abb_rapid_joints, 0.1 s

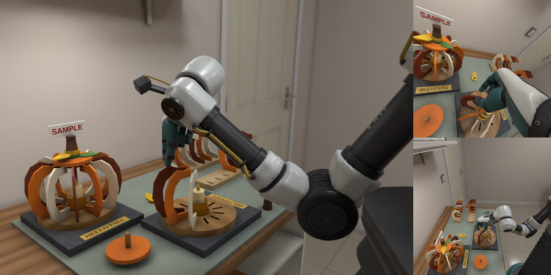R joints 23 8 109 -25 -102 54, 487 -355 191, 18 2 -98, 43 -90 6, 6, tips 15 31 125, 15 62 126, 6 43 74, -10 40 66, -21 39 60. Torso joints 449. Base. Camera 279 320 422, 17 -95 -25, -98 -17 1
MoveAbsJ [22.9,7.6,108.5,-25.0,-102.1,54.4], vmax, fine, tool0;
g_MoveTo 6.5;
Set_thumb [15.0,31.2,124.7];
Set_index [15.2,62.4,125.7];
Set_middle [5.9,43.0,73.8];
Set_ring [-10.1,40.1,65.9];
Set_little [-21.3,39.2,59.5];
Set_torso [449.5];
Set_base [0.0,0.0,0.0];

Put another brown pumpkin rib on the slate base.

MoveAbsJ [25.1,11.1,107.7,-23.3,-105.3,56.1], vmax, fine, tool0;
Set_thumb [15.0,31.3,124.7];
Set_index [15.0,62.3,125.7];
Set_middle [5.7,43.2,74.0];
Set_ring [-10.1,40.3,66.0];
Set_little [-21.0,38.7,59.2];
Set_base [0.1,0.1,0.0];
